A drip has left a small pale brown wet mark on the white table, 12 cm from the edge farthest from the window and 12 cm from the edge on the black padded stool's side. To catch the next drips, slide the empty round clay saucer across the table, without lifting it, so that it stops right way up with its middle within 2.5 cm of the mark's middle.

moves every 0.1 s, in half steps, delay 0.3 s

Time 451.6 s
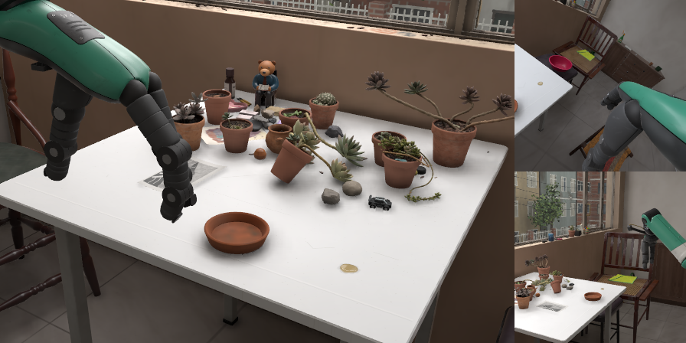C525 R463563370501600500591499458119t521486652i530630654m506630655

hold
Rt507504501i501505498m500501500
Rt536526503i505520491m500514498
Rt565565489i510535479m501535490
Rt559598463i514541469m502549478
Rt527591454i511527476m502542473
Rt501556467m501524479
Rt495521486i503508490m501512487
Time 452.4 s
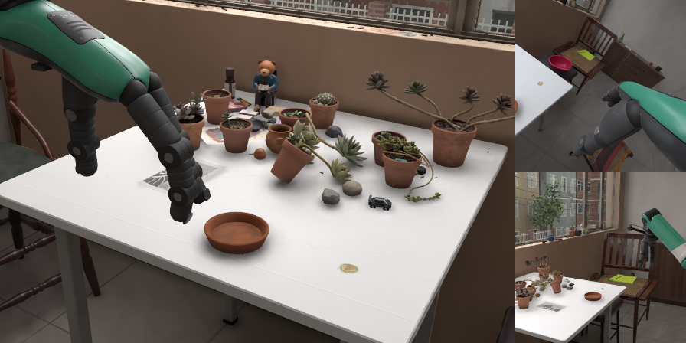C525 R463563370501600500591499458113t563515654i535649645m506648652

Rt495508496
Rt497504498i500501499m500499502
R501502504i499495506m500494507
R500504510502498496500i499495506
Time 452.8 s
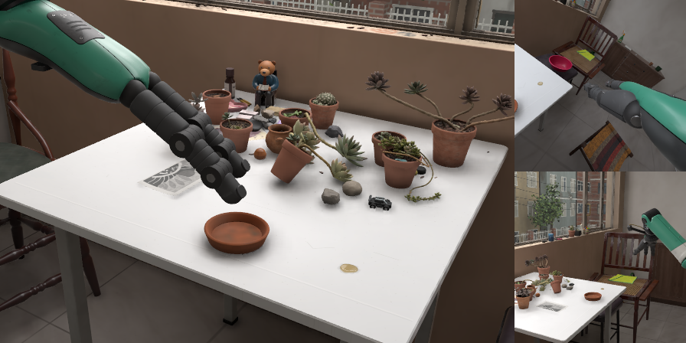C525 R463563370501600500591499458060t591604609i546677619m508692623

R499506521504496492500i499496504m500496504
R501512536504494486500i499495505m500493507
R503520552506492482500i499494506m500493508
R505526566510490477500i499493507m500492508
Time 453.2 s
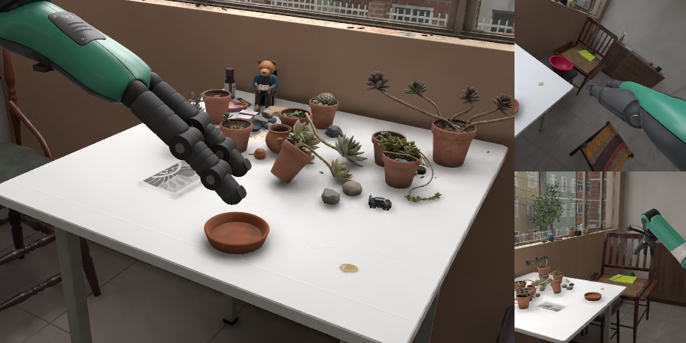C525 R463563371502600501591498458053t588608607i546675621m508688627

R506534577513490474500i499493507m500493506
R507540587516490472500i499493506
R509546593516488472500i499494505m500493505
R510550592517488473500i499494504m500491506
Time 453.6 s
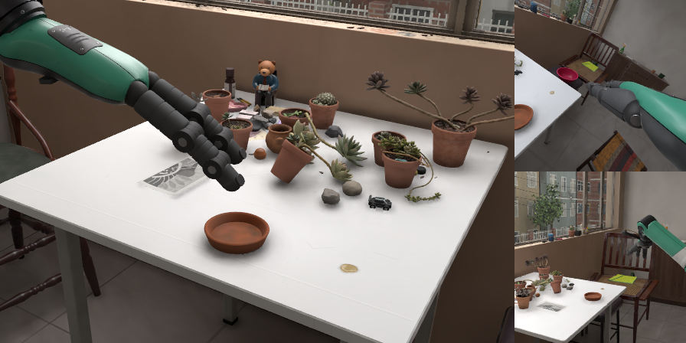C525 R464567382515599506592488463046t588608607i545669628m508681636

R512552591520490474500i499491506m500489507
R512552591518490475500i499489507m500485509
R512556591518490478500i499487507m500484509
R514558587518492481500i498488506m500484508
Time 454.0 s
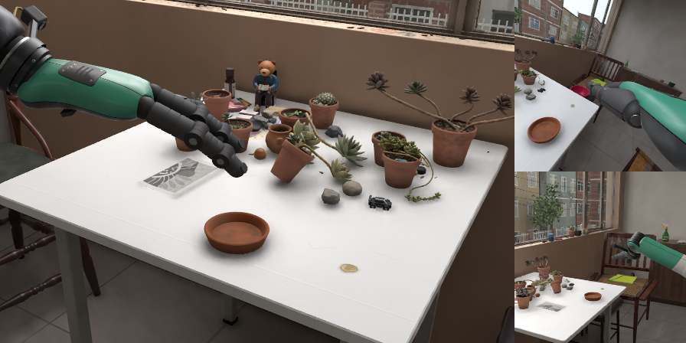C525 R467577402534592517591472469037t588608607i544660635m508671643

R513560580516492482500i498488505m500485506
R512560575515494483500i498487505m500487504
R510558564513494487500i500499500m500499500
R509554552509494492500t498501499i500496501m500494502
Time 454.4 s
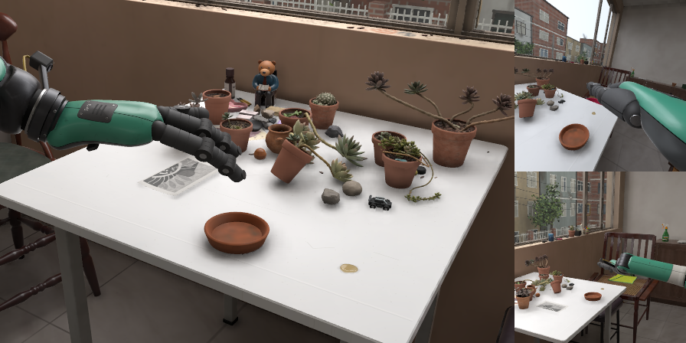C525 R471589423547583531587461470019t588608607i542644644m508651654

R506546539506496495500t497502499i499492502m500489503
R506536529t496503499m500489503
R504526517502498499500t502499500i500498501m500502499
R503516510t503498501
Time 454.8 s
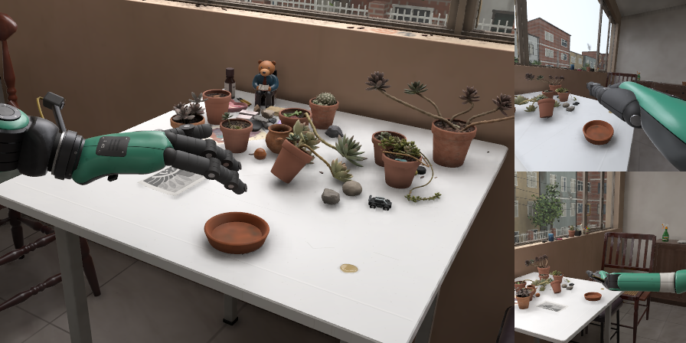C525 R473601437554574539584455471010t588609607i541636647m508642657

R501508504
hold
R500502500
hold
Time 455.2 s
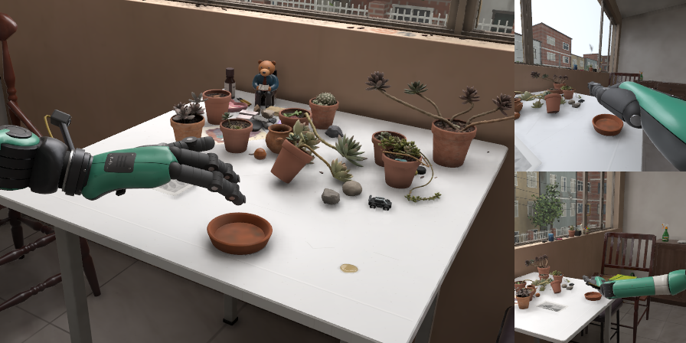C525 R474607442555573541584454471003t587609607i540629650m508636659

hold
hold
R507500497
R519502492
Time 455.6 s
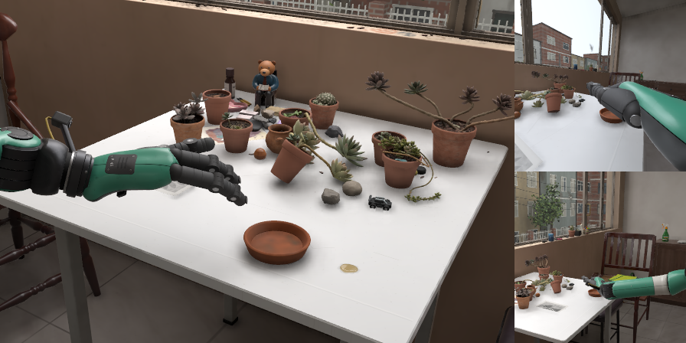C525 R474608442554573541584454471005t589608607i540630650m508638658

R536506484500502500500
R549510478502504499500
R556510477502504499500
R552508478502504499500
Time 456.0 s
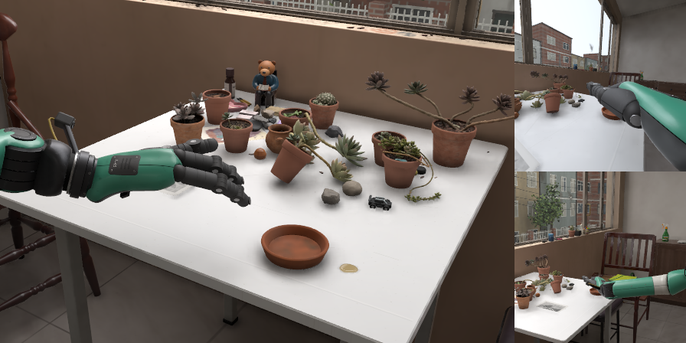C525 R476608442554573541584454471005t589608607i540630650m508638658

R536504484
R521502491
R509502495500502500500
hold
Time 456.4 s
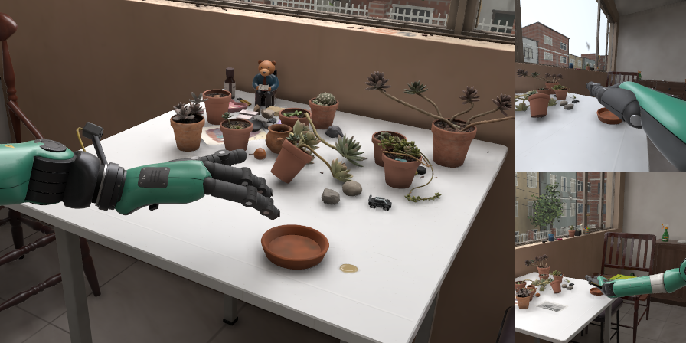C525 R488610437556572541583454468005t589608607i540630650m508638658

R500500500
hold
hold
R504502499
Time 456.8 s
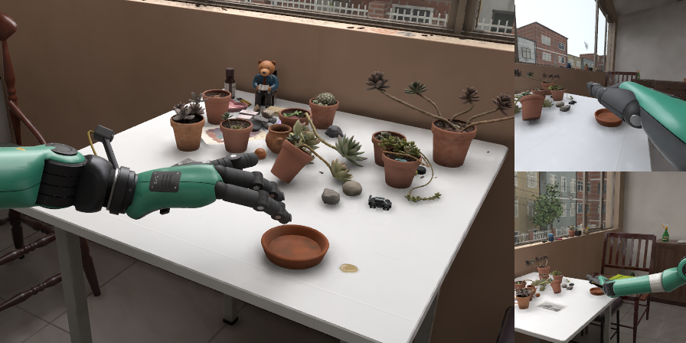C525 R490611436556572540583454467005t589608607i540630650m508638658

R509506495
R513514494500502500500
R515524493
R516530495500502500500
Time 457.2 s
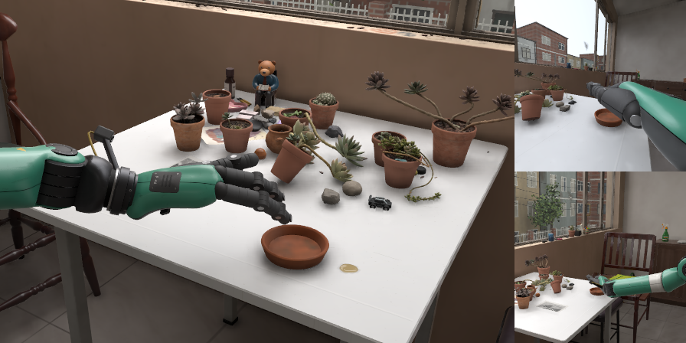C525 R491611435556572540582454467005t589608607i540630650m508638658

R513532494501502502500
R515528496
R518524491500502500500
R523514484500504500500
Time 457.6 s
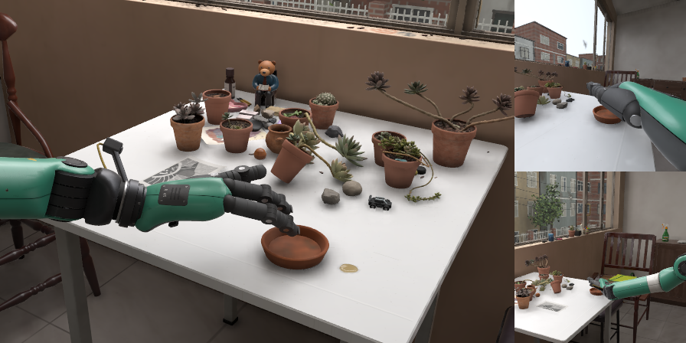C525 R494616434557572540582454466005t589608607i540630650m508638658

R526504479
R529500479501502502500
R536500478
R546500478500504500500
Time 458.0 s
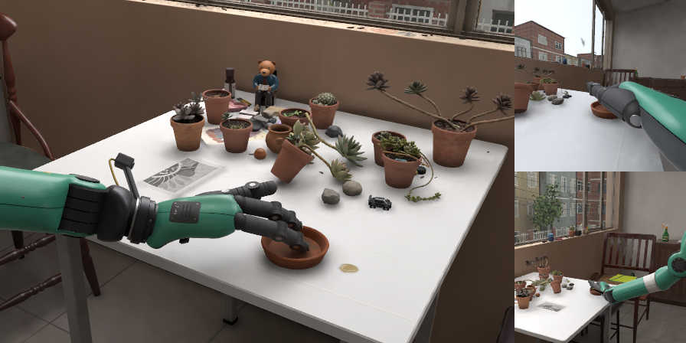C525 R498621432557572539582454465005t589608607i540630650m508638658

R554500474500506500500m499501500
R554500477
R548500479501504502500m498501500
R539500481
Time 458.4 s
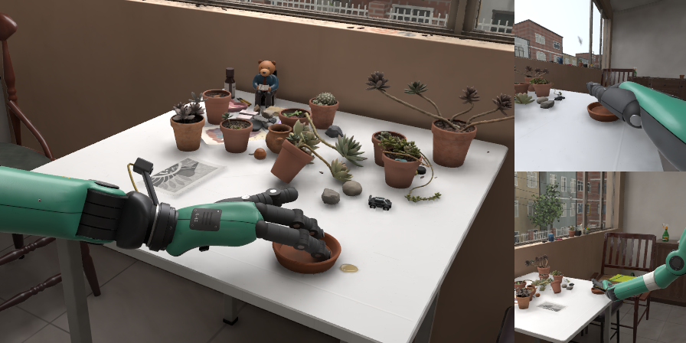C525 R506621427558572538581454463005t589608607i540630650m509638658

R530500486
R521500491
R513500494500502500500
hold
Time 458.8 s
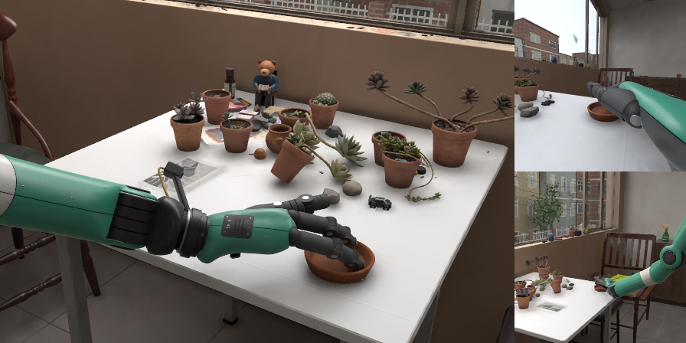C525 R517621422559572537580455461005t589608607i540630650m508638658

hold
hold
R495494504i502516494m500519493
R487484506i504530486m500534484
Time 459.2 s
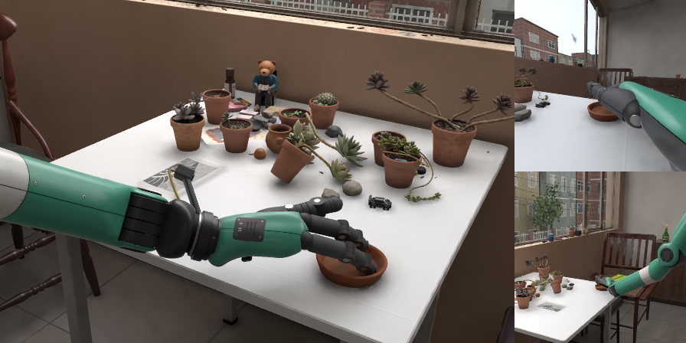C525 R520621421559572537580455460005t589608607i540630650m507638658

R475468507i504530483m500545471
R464452509i503526481m500532474
R448440506i503522479m501520479
R438432499i502515484m501509489
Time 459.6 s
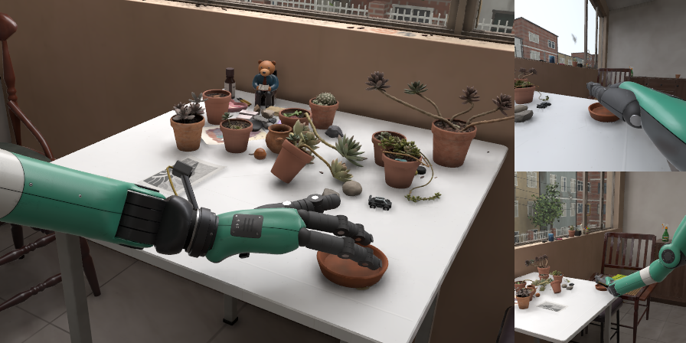C525 R519620421559572537580455460016t589608607i542640646m507650655

R428430491
R426434485m500501499
R427442480
R431452479
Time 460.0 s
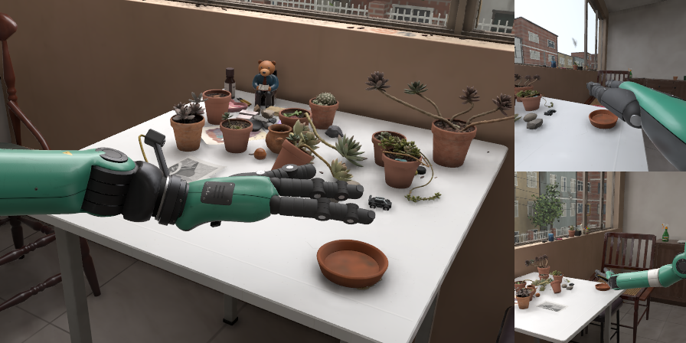C525 R508607422559572537580455460057t588608607i547679618m508693622

R442464480
R455474483
R470484488
R481492492
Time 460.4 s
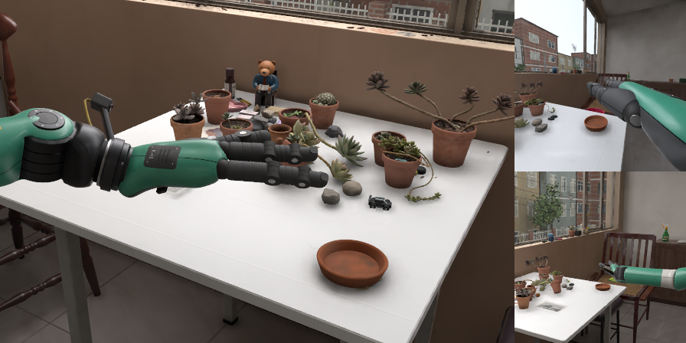C525 R492594418559572537580455460058t588608607i547680616m508694620

hold
hold
hold
hold
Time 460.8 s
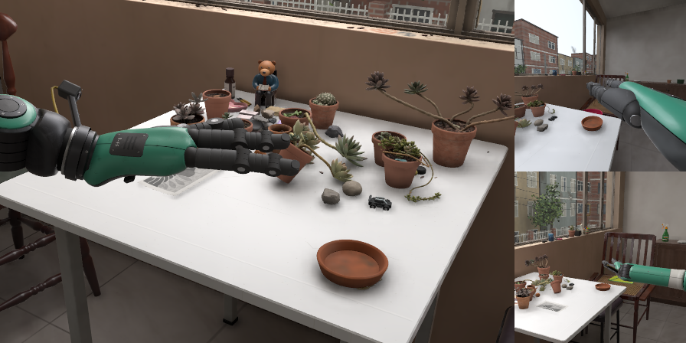C525 R484590416559572537580455460058t589608607i547680616m508694620

hold
hold
hold
hold
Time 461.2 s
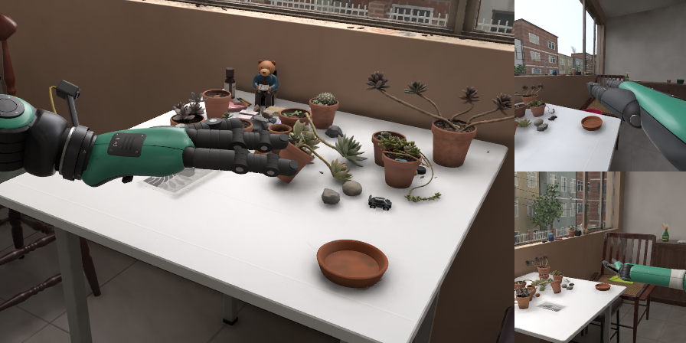C525 R484590415559572537580455460058t588608607i547680616m508694620

hold
hold
hold
hold
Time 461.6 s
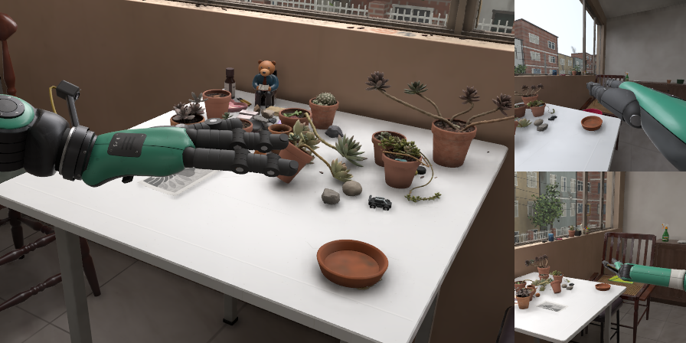C525 R484590415559572537580455460058t588608607i547680616m508694620

hold
hold
hold
hold
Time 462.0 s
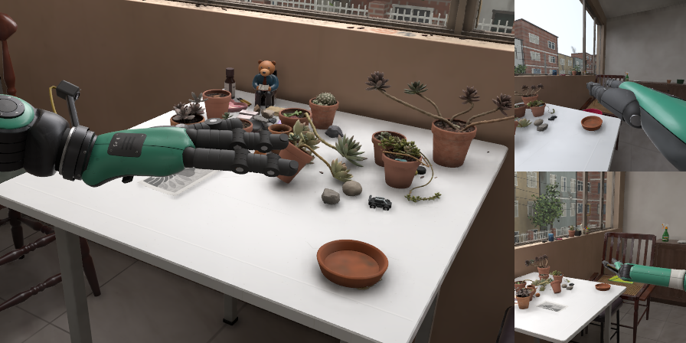C525 R484590415559572537580455460058t588608607i547680616m508694620

hold
hold
hold
hold
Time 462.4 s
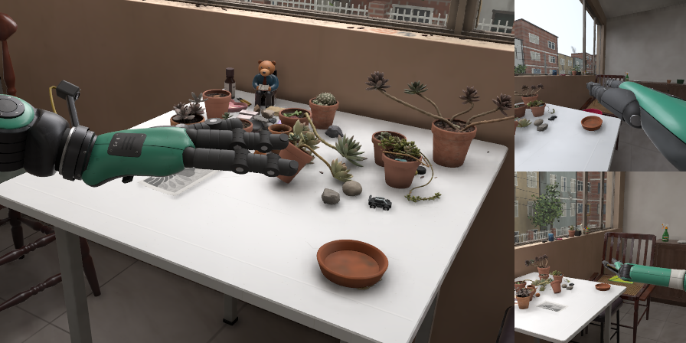C525 R484590415559572537580455460058t588608607i547680616m508694620

done
